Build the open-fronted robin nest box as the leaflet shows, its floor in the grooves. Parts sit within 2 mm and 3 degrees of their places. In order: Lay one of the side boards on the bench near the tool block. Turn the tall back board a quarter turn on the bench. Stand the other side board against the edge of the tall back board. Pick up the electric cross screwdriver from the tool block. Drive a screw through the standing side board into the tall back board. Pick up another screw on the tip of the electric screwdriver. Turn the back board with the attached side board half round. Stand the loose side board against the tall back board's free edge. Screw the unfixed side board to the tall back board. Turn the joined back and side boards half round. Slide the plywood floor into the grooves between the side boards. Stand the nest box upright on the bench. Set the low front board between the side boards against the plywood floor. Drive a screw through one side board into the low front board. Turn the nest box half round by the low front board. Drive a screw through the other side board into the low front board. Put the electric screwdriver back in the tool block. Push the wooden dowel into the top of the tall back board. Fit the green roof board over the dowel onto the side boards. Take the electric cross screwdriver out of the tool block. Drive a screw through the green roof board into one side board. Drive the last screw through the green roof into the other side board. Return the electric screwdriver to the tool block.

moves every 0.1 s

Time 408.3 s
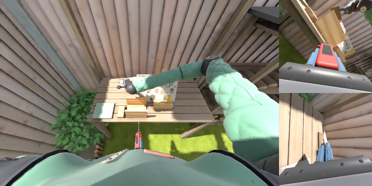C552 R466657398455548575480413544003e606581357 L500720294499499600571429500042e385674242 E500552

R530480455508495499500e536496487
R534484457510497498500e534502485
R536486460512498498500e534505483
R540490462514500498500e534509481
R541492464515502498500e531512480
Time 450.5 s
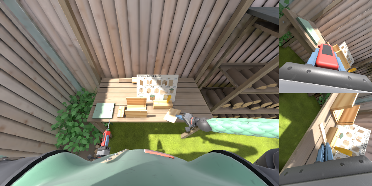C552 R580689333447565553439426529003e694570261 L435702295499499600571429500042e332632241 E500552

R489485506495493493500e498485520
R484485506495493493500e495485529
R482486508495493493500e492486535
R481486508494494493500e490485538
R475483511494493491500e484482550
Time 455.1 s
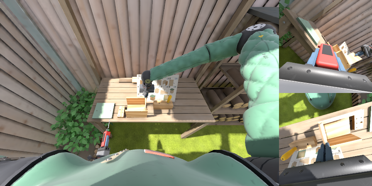C552 R515662362501600497400501501003e624545353 L436702293499499600571429500042e333632239 E500552

R502499498
R503499499
R502499500
R501499501
R500499501
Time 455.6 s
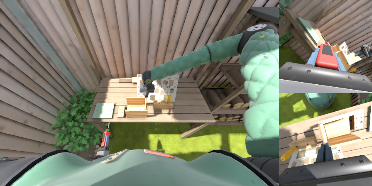C552 R516662362500600497400500501003e625545352 L436702293499499600571429500042e333632239 E500552

R499499501
R499499502
hold
hold
hold
R501499499
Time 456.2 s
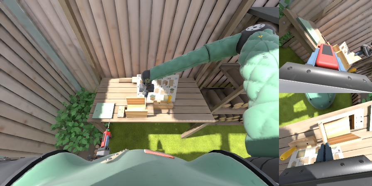C552 R515662363500600497400501501003e624545353 L436702293499499600571429500042e333632239 E500552

R501500498502500500500
R500500498503500500500e496500502
R501499499500500500500e499502501
R501499500500500500500
hold
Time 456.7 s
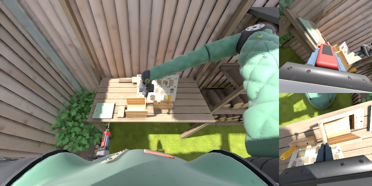C552 R515662363501600497400501501003e624545353 L436702293499499600571429500042e334632239 E500552

hold
hold
hold
R501499499503500500500
R501500499
R502500499
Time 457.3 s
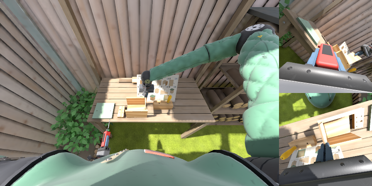C552 R515662363501600499400501501003e624545353 L436703293499499600571429500042e333632239 E500552

R502500499502499501500
R503500499502498500500
R503500499502497500500
R503500499501497500500
R503500499501497500500
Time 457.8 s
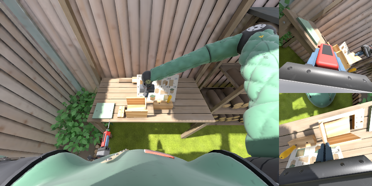C552 R516662363500600500400500498003e625545352 L436703293499499600571429500042e334632239 E500552

R502500499501497500500
R502499499
hold
hold
R501499499
R500500498501501499500
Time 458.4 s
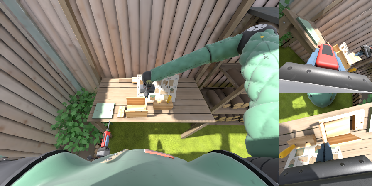C552 R516663363500600500400500496003e626545352 L436703293499499600571429500042e333632239 E500552

R499501498501502499500
R499500498500502500500
R500499498
hold
hold
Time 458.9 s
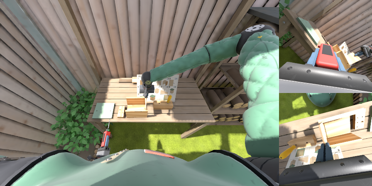C552 R516663362501600501400501498003e624546353 L436703293499499600571429500042e333632239 E500552

hold
R500501497500501501500
R500503496501501501500
R500506494502501501500
R500508494502501501500
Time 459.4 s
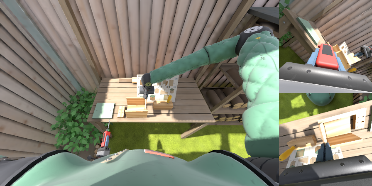C552 R515665361500600503400500499003e624547353 L435703293499499600571429500042e333632239 E500552

R500514495501501501500
R500519497
R500523498e492515504
R500523499e491515504
R500522499
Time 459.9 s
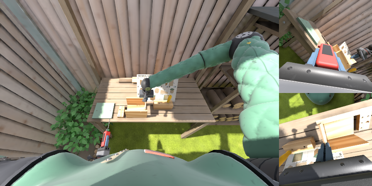C552 R515675360500600504400500500003e622552354 L435702293499499600571429500042e333631239 E500552

R500523498
R501522498
R501522498
R501523499
R500521499
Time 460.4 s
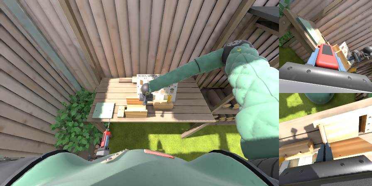C552 R515688360500600503400500500003e620561355 L436702293499499600571429500042e333631239 E500552

R501517499
R501511499
R501507498
R501506498
R501508499
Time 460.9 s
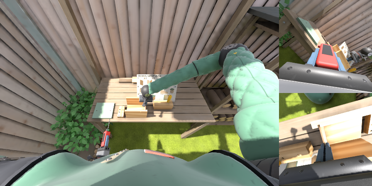C552 R515692361500600504400500500003e619565355 L435702294499499600571429500042e333631240 E500552

R501509499
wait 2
R501508499
R501507499
R501505499
R501504499
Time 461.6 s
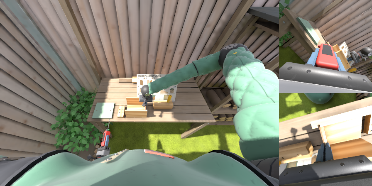C552 R515692361500600503400500500003e619565356 L435702294499499600571429500042e333631240 E500552

R501503499
R502503499
hold
R503503499
R502503499500501500500
R502503499500502500500
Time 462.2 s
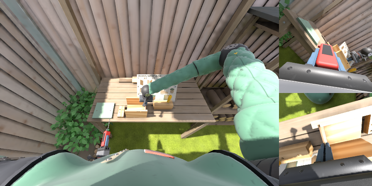C552 R515692361500600504400500500003e619565355 L436702294499499600571429500042e333631240 E500552

R501503499500503500500
R501503499500503500500
hold
R500503499500503500500
R500503499500502500500
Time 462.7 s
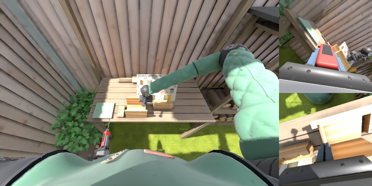C552 R515692361500600504400500502003e619565355 L436702294499499600571429500042e333631240 E500552

R500503499500501500500
R500503499500500500500
R499503499500499500500
Re495501502
R499503499500499501500
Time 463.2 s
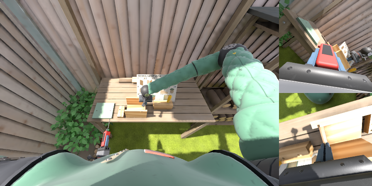C552 R515692361500600503400500501003e618566356 L435702294499499600571429500042e333632240 E500552

R499503499500498501500
hold
R500503499500497500500
hold
R500503498500497500500
